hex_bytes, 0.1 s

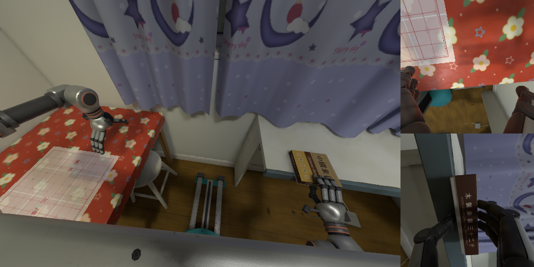R 486 554 203, 16 0 99, 0 -100 0, 33, tips 0 -26 145, 23 25 147, 0 25 147, -23 25 147. L -432 526 421, 2 100 0, 35 0 94, 126, tips 0 97 130, 23 -95 133, 0 -94 133, -23 -95 133. Base. Head 5 50. Camera 651, 0 76 64, 100 0 0

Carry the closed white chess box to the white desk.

802800808800800800A4A8007B17FF8008557FE8008557FE8008557FE800800800800800800000800800800800800800800800800800800800800800800800800
